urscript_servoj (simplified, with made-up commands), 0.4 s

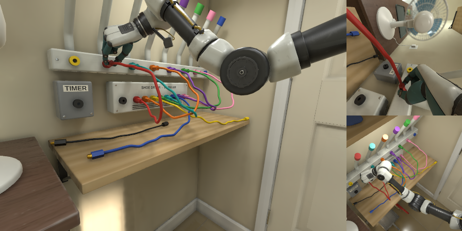R joints 67 13 74 32 -81 -82, 750 -293 1034, 69 -28 -67, 38 93 0, 3, tips 17 34 125, 16 60 125, 7 45 63, -10 43 56, -22 42 51. Torso joints 255. Base. Camera 342 155 979, 37 -91 -20, -92 -38 3
servoj([1.1620, 0.2208, 1.2894, 0.5652, -1.4091, -1.4241])
rq_move(247)
set_thumb([0.017, 0.034, 0.125])
set_index([0.016, 0.060, 0.125])
set_middle([0.007, 0.045, 0.063])
set_ring([-0.010, 0.043, 0.056])
set_little([-0.022, 0.042, 0.051])
set_torso([0.255])
set_base([0.000, 0.000, 0.0000])

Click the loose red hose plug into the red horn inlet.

servoj([1.1728, 0.2221, 1.2636, 0.5666, -1.3966, -1.4326])
rq_move(255)
set_thumb([0.022, 0.068, 0.109])
set_index([0.022, 0.030, 0.110])
set_middle([0.007, 0.044, 0.063])
set_base([0.000, 0.000, -0.0004])
